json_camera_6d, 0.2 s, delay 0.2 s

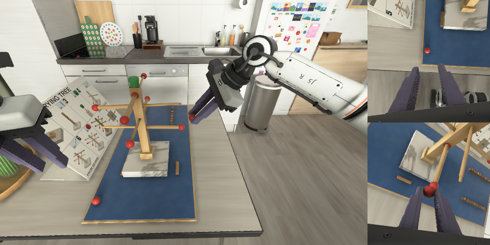R 35 -19 535, -51 53 68, -21 -84 50, 22. L -289 88 355, 0 64 77, 98 -17 14, 36. Base. Head 0 36. Camera 553, 0 -81 -59
{"right": {"position": [0.035, -0.019, 0.535], "rotation": [-0.832, -0.111, -0.544, -0.213, -0.840, 0.498], "gripper": 0.022}, "left": {"position": [-0.289, 0.088, 0.355], "rotation": [-0.219, -0.748, 0.626, 0.976, -0.167, 0.142], "gripper": 0.036}, "base": [0.000, 0.000, 0.000], "head": [-0.001, 0.627]}

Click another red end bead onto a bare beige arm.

{"right": {"position": [0.022, -0.063, 0.546], "rotation": [-0.893, -0.261, -0.367, -0.031, -0.777, 0.628], "gripper": 0.000}, "left": {"position": [-0.289, 0.088, 0.355], "rotation": [-0.219, -0.748, 0.627, 0.976, -0.167, 0.141], "gripper": 0.036}, "base": [0.000, 0.000, 0.000], "head": [-0.001, 0.627]}
